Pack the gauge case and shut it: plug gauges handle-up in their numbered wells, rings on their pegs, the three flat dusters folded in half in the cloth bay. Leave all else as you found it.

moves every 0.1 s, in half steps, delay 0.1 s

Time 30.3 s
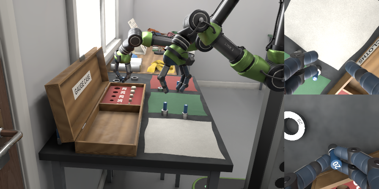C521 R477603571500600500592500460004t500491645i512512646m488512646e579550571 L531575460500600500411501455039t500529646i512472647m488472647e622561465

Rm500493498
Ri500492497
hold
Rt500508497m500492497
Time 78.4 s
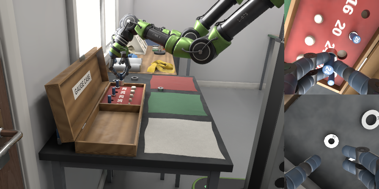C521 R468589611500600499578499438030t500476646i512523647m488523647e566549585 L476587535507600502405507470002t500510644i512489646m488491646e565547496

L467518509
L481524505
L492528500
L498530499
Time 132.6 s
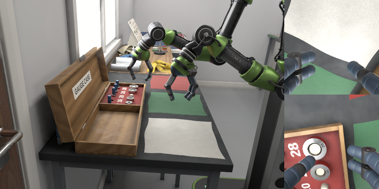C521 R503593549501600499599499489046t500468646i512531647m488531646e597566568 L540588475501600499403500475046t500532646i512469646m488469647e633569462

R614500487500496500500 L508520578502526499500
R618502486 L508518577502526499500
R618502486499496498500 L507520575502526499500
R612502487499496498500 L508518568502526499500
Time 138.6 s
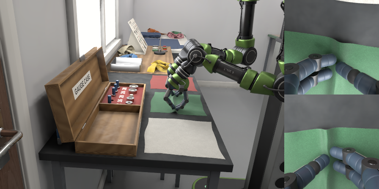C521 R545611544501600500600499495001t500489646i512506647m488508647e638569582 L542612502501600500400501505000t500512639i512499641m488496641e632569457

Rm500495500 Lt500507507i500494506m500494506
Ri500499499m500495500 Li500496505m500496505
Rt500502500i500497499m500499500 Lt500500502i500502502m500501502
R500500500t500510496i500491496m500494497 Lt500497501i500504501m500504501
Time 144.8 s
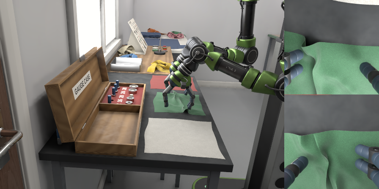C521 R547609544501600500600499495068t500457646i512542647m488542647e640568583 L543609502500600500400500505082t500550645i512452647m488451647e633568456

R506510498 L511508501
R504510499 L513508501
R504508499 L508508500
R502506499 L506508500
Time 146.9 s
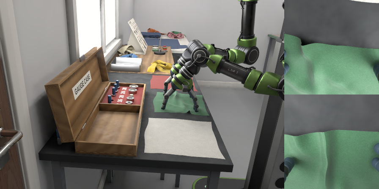C521 R548612544499600500600501495113t500436646i512567646m488565646e641568584 L545612502500600500400500505124t500570646i512428646m488430647e634568455

Rt500506501i500495502m500495502 Lt500491502
Rt500507502i500494502m500494502
Rt500506501 Lt500498500i500503500m500502500
Rm500496501 L500504500t500500499i500501500m500499500
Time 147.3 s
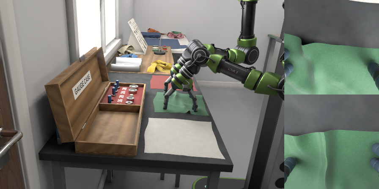C521 R548612544500600499600500495107t500439646i512564647m488563647e641568584 L545612502500600500400500505112t500563647i512432648m488436648e634568455

Rt500501500i500497500m500497500 Lt500501499
Ri500498500m500498500
Rt500499500
Lt500502499i500500499m500499499
hold
Ri500499500
Rm500499500 Li500501500
Rt500499499
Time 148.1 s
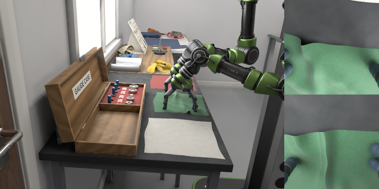C521 R548612544500600499600500495106t500440646i512563646m488562647e641568584 L545612502500600500400500505114t500564646i512431647m488435647e634568455

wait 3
R500496500m500498500 L502496499
R500490500 L502490499
R500486500 L502486499
R500484500t500497500i500501500m500502500 L502484501t500505500i500499500m500496500
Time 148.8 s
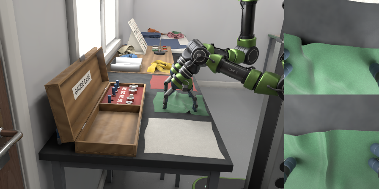C521 R548611544500600500600500495105t500439645i512563647m488561647e641568584 L545611502500600500400500505114t500565645i512432647m488435647e634568455

R502482499i500501500 L501482502t500506500
R502482499 L501482502
hold
L502494499
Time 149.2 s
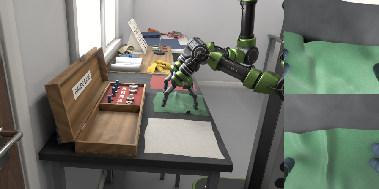C521 R548608544500600500600500495110t500436645i512563647m488563647e640568584 L545608502500600500400500505123t500570645i512431647m488431647e634568455

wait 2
R504498501t500509500i500491500m500491500 L504498501500502500500t500491500i500508500m500508500
R506498500t500512500i500488500m500488500 L505498503t500488500i500512500m500511500
R510498499t500512500i500488500m500488500 L507498502t500488500i500511500m500511500
R510498497t500512500i500488500m500488500 L507500504t500489500i500511500m500510500
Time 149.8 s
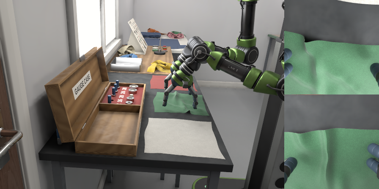C521 R548608544500600500600500495096t500443646i512557647m488556647e641568584 L545608502500600500400500506109t500563646i512438647m488438647e634568455

R510498497t500512500i500488500m500488500 L507500504t500488500i500511500m500511500
R510500497502500499500t500512500i500488500m500488500 L507500504t500488500i500511500m500511500
R510500497t500501500i500499500m500499500 L507498502t500489500i500511500m500511500
R510500497t500507500i500495500m500495500 L507498502t500489500i500512500m500511500
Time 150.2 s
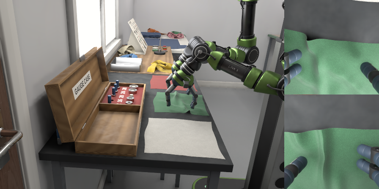C521 R550608544500600500600500495068t500457645i512543647m488542647e641568585 L546608503500600500400500506082t500549646i512451647m488450647e634568455

R508498500t500503500 Lt500495500i500510500m500511500
R506498500t500505500i500495500m500495500 Lt500495500i500505500m500504500
Rt500503500 Lt500499500i500500499
Rt500512498i500492499m500492499 Lt500493499i500504499m500503499
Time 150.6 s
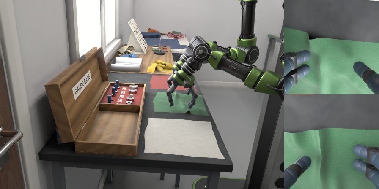C521 R551608544500600500600500495059t500462646i512539647m488538647e642568585 L546608503500600500400500506062t500540646i512462647m488462647e634568454

R502500499t500503500i500497500m500497500 Lt500498500i500502500
Rt500498500i500499500m500500501 Lt500494499i500505500m500505499
Rm500503501 Lt500501500i500500501m500501500
Rm500502500
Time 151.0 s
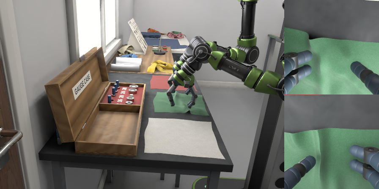C521 R551608544500600500600500495050t500467645i512534646m488534647e642568585 L546608503500600500400500506055t500536645i512465646m488464646e634568454

Ri500501500
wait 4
R502504499 L502504499
R502508499 L502508499498500501500
R502512499 L502512499
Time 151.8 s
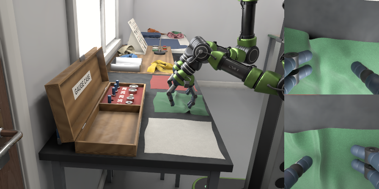C521 R551608544500600500600500495055t500463645i512535646m488536647e642568585 L546608503500600500400500506056t500537645i512464647m488464646e634568454

R502512499 L502514501
R502512499 L502514501
R502512499498498501500 L502512501
hold
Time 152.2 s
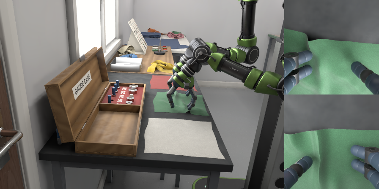C521 R551610544500600500600500495055t500463645i512535646m488536647e642568586 L547610503500600499400500506056t500537645i512464647m488464646e634568454

hold
R502500499500500500500
hold
R500500500
hold
Rt500505500i500495500m500495500 L502500499t500495500i500506499m500505500
R502502499 L500502500
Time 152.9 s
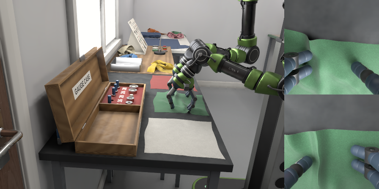C521 R551611544500600500600500495055t500463645i512535646m488536647e642568586 L547611503500600499400500506056t500537645i512464647m488464646e634568454

Rt500505500i500495500m500495500 Lt500495500
Rt500505500i500495500m500495500 L500502500t500495500i500505500m500505500
Rt500505500i500495500m500495500 Lt500495500i500504500m500505500
Rt500505500i500495500m500495500 L502500499t500495500i500504500
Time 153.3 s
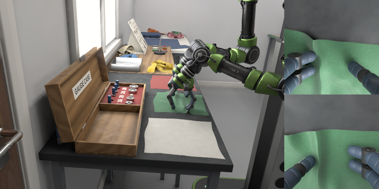C521 R551612544500600500600500495045t500469645i512530646m488531647e642568586 L546612503500600499400500506045t500532645i512470646m488469646e634568454

Rt500505500i500495500m500495500 Lt500495500i500504500m500505500
Rt500505500i500495500m500495500 Lt500495500i500504500m500505500
Rt500505500i500495500m500495500 Lt500495500i500504500m500505500
Rt500505500i500495500m500494500 Lt500495500i500504500m500505500
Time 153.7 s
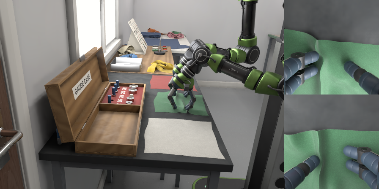C521 R551612544500600500600500495033t500476645i512524646m488527647e642568586 L547612503500600499400500506034t500525645i512474646m488474647e634568454

Rt500505500i500495500m500494500 Lt500495500i500504500m500505500
Rt500505500i500495500 Lt500495500i500504500m500505500
Rt500505500i500495500m500494499 Lt500495500i500504500m500505500
Rt500505500i500495500m500493499 Lt500495500i500505500m500505500
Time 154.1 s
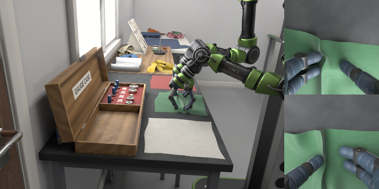C521 R551612544500600500600500495023t500481645i512519646m488523647e642568586 L547612503500600499400500506025t500520645i512478646m488477647e634568454

Rt500505500i500495500 Lt500495500m500506500
Rt500505500i500495500m500495500 Lt500495500i500505500
Rt500505500i500495500m500495500 Lt500495500i500505500m500507499
Rt500505500i500495500 Lt500495500i500505500m500501499
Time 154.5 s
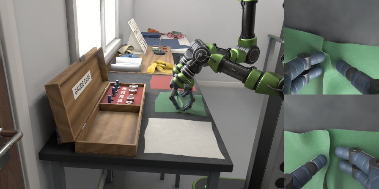C521 R551612544500600500600500495013t500486646i512513647m488517646e642568586 L547611503500600499400500506016t500514645i512482646m488479647e634568454

Rt500506500i500495500m500495500 Lt500495500i500505500
Rt500506500i500495500m500495500 Lt500495500i500505500
Rt500506499i500495500m500495500 Lt500495500i500506500
Rt500502499i500495500m500495500 Lt500495500i500502499
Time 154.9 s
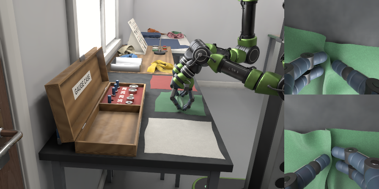C521 R551611544500600500600500495003t500490646i512508647m488512647e642568586 L547612503500600499400500506009t500509646i512485647m488481646e634568454

Ri500494500m500495500 Lt500495500i500501499
Ri500494500m500495500 Lt500498499i500504499m500501500
Ri500495499m500495500 Lt500496497i500507498m500504499
Ri500498499m500494500 Lt500497498
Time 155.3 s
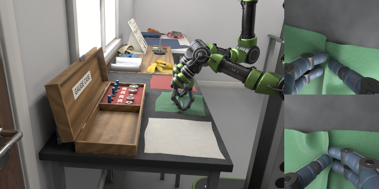C521 R551611544500600500600500495000t500490646i512504648m488506647e642568586 L547612503500600499400500506004t500504645i512485647m488481646e634568454

Ri500497498m500499499
Rt500506498i500494498m500497498
Rm500497498
hold
hold
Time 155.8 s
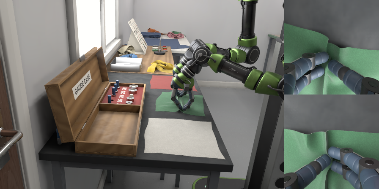C521 R551611544500600500600500495000t500491646i512504648m488505647e642568586 L547612503500600499400500506002t500504645i512487647m488482646e634568454

R500500500t500505498i500495498m500498499
R500498500t500498499i500503499m500505500
Rt500490499i500514499m500514500
R502498499t500486500i500519499m500517500
R504498501i500517500m500514500
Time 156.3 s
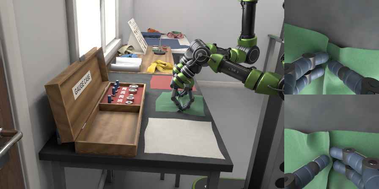C521 R551611544500600500600500495008t500486645i512509647m488512647e642568586 L547612503500600499400500506002t500504645i512487647m488482646e634568454

R506498500t500493500
R506498500
R506498498
R506500498m500501500
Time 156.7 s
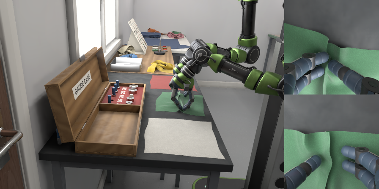C521 R552611544500600500600500495029t500476645i512523647m488522647e643568586 L547612503500600499400500506002t500504645i512487647m488482646e634568454

R506500498
R506500498
R506500500
hold
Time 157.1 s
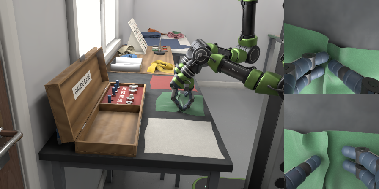C521 R553611543500600500600500495030t500476645i512523647m488523647e643567587 L547612503500600499400500506002t500504645i512487647m488482646e634568454

hold
hold
R502502499t500504500i500495500m500496500
R504504499m500495500
R506504498t500505500i500495500m500495500
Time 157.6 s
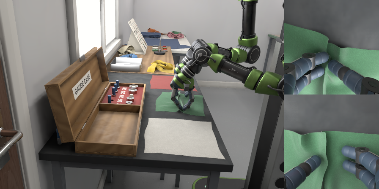C521 R553611544500600500600500495029t500477645i512522647m488522647e644567587 L547612503500600499400500506002t500504645i512487647m488482646e634568454

R508502500t500505500i500495500m500495500
R508500500i500495500m500495500
R508500500t500505500i500495500m500495500
Rt500505500i500495500m500495500
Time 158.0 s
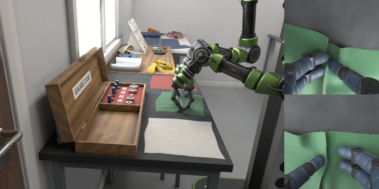C521 R554612544500600500600500495017t500482645i512516647m488516647e644567587 L547612503500600499400500506002t500504645i512487647m488482646e634568454

R506500498t500505500i500495500m500495500
R506500498t500505500i500494500m500495500
R508502500t500505500i500494500m500495500
Rt500505500i500494500m500495500
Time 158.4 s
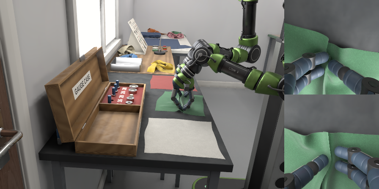C521 R555612543500600500600500495007t500488646i512512647m488511647e645567588 L547612503500600499400500506002t500504645i512487647m488482646e634568454

R506502498t500505500i500493499m500495500
R506502498t500506499i500493499m500494499
R508502498t500502499i500493499m500493499
Ri500493499m500492499
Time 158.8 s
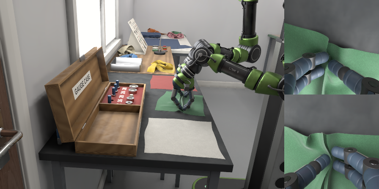C521 R556611543500600500600500495001t500490647i512508648m488508648e645567589 L547612503500600499400500506002t500504645i512487647m488482646e634568454

Rt500505498i500496498m500496498
Rt500509497i500495497m500495497
R502504501
hold
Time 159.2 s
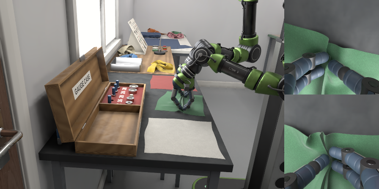C521 R556611543500600500600500495000t500489646i512505647m488507648e646567589 L547612503500600499400500506002t500504645i512487647m488482646e634568454

Rt500508497
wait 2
R502502499t500511496i500493497m500492497 L500500500t500494498i500508498m500505499
R502500499t500512495i500492497m500491496 L500498500501498502500t500493496i500509497
R500498500 L500496500m500506498
R501496502 L500496500
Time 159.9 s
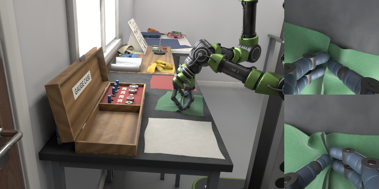C521 R556611543500600500600500495000t500490646i512506647m488507647e646567589 L547611503500600499400500505000t500503644i512488647m488483646e634568454

L502494499502500499500
R500494500 L502494499
R500492500 L502492499
R500490500m500491496 L502492499
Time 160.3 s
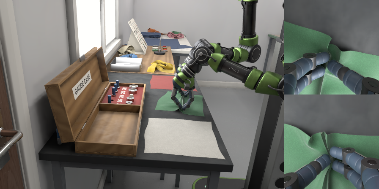C521 R556611543500600500600500495000t500490646i512506647m488507647e646567589 L547611503500600500400500505000t500503644i512488647m488484646e634568454

R500488500 L502490499
R498486501 L504488499
R496484499 L504484499
R496480501 L504482499
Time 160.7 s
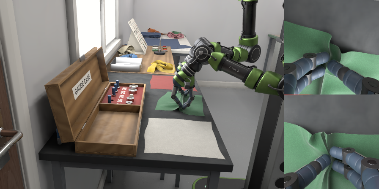C521 R556609543500600500600500495000t500490646i512506647m488507647e645567589 L547609503500600500400500505000t500503644i512488647m488484646e634568454

R496478501 L504480499
R496478501 L504478499
R496478501 L506476498
R496478501 L506476498
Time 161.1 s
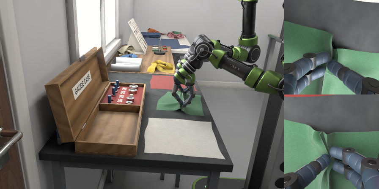C521 R555606544500600500600500495000t500490646i512506647m488507647e644567588 L547606503500600500400500505000t500503644i512488647m488484646e634568454

R496478501 L504476501
R496480501 L504478499
R498482501 L504480499
R498486501 L504484499
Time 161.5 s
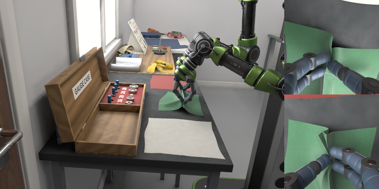C521 R554602544500600500600500495000t500490646i512506647m488507647e643567587 L548602503500600500400500505000t500503644i512488647m488484646e634568454

R500490500
hold
hold
hold
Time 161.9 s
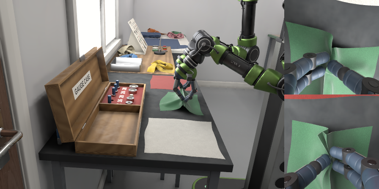C521 R554601544500600500600500495000t500490646i512506647m488507647e643568586 L548601503500600500400500505000t500503644i512488647m488484646e634568454

R498494501 L500494500
R496488499 L498488501
R494480500500502500500 L498480501
R492476500 L496474499
R490470501 L496468499
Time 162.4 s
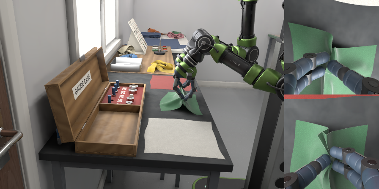C521 R553599544500600500600500495000t500490646i512506647m488507647e642568586 L548599503500600500400500505000t500503644i512488647m488484646e633568455

R488464501 L494464500
R485460500 L492460500
R484458500 L490458501
R480460501 L486458502
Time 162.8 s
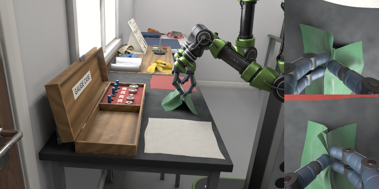C521 R551593544500600500600500494000t500490646i512506647m488507647e639569583 L546593503500600500400500505000t500503644i512488647m488484646e631569456

R476460502 L484460500
R472462503 L477462500
R469464502 L473464501
R463466501 L466466503
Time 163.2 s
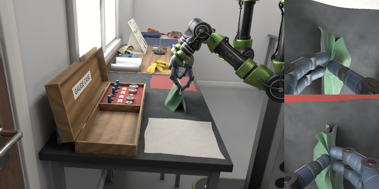C521 R547587544500600500600500494000t500490646i512506647m488507647e633569580 L543587503500600500400500505000t500503644i512488647m488484646e626570460

R457470503502500499500 L461468502
R453470504 L457472503
R455472503 L459474502
R457474503 L461476502
